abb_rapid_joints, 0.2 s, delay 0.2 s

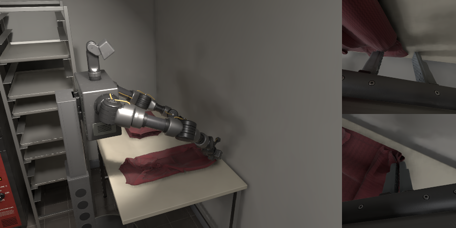R joints 74 20 -124 55 -7 0 -82, 737 -183 46, 55 37 -74, 60 -80 4, 4. L joints 57 6 -79 34 -24 -6 70, 745 68 18, 56 -40 -73, 52 85 -7, 54. Torso joints 860. Base. Camera -145 -1463 1079, 36 83 -43, 92 -40 1
T_ROB_R: MoveAbsJ [73.7,20.3,-123.9,54.8,-7.2,0.4,-82.3], vmax, fine, tool0;
T_ROB_R: g_MoveTo 4.5;
T_ROB_L: MoveAbsJ [57.4,6.0,-79.4,33.9,-23.5,-6.1,69.5], vmax, fine, tool0;
T_ROB_L: g_MoveTo 53.5;
Set_torso [860.2];
Set_base [0.0,0.0,0.0];

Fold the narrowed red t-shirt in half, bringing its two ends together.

T_ROB_R: MoveAbsJ [73.6,20.1,-123.9,54.4,-7.2,0.7,-82.3], vmax, fine, tool0;
T_ROB_R: g_MoveTo 6.1;
T_ROB_L: MoveAbsJ [57.2,5.3,-79.5,32.7,-23.1,-5.5,69.2], vmax, fine, tool0;
T_ROB_L: g_MoveTo 43.5;
